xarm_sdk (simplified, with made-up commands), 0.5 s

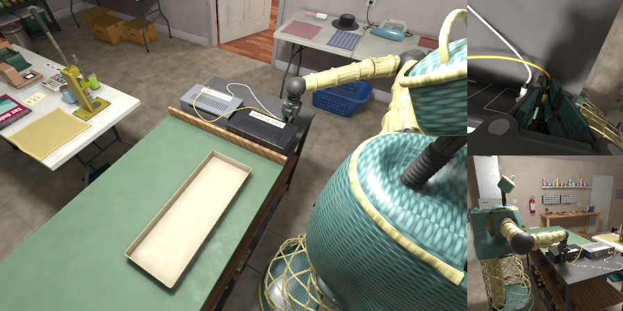R 509 -427 48, 0 -1 -100, -100 -9 0, 10. Base. Camera 192 474 919, 37 -51 -78, -80 -59 0
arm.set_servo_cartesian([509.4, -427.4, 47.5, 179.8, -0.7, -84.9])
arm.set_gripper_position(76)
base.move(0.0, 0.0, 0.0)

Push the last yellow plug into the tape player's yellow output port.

arm.set_servo_cartesian([509.6, -428.1, 47.0, 179.9, -0.2, -85.0])
arm.set_gripper_position(186)
